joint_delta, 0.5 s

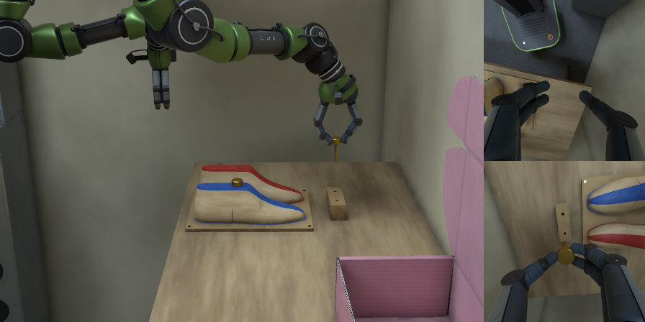R joints -15 30 53 -30 -54 -129, 685 -107 177, 0 -1 -100, -91 41 0, 18, tips 0 -17 144, 12 18 146, -12 17 146. L joints -11 -17 120 -40 -96 -102, 362 236 225, -1 -1 -100, 28 96 -1, 44, tips 0 31 146, 12 -30 146, -12 -30 147. Torso joints 841. Base. Camera -95 -1433 669, 35 87 -34, 92 -38 -2

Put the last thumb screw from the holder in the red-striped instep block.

R470437613519465441486t500513495i500489496m500489496 L501499502500500499501t500501500i500500500m500500500 B500500500
